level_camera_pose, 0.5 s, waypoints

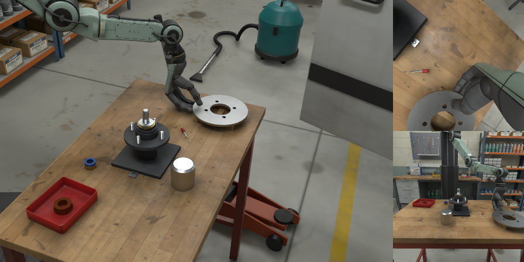R 24 862 1365, 72 64 -27, -60 77 23, 22, tips 20 35 149, 27 76 150, 5 77 150, -16 78 146. Base. Camera 898, 2 58 81, 100 -4 0
R506715591572564473440577523022t500500500i500500500m500500500r500500500 B500500500

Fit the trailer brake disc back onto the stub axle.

R508716590572564473440577523009t500506500i500493500m500495500r500497500 B499500500
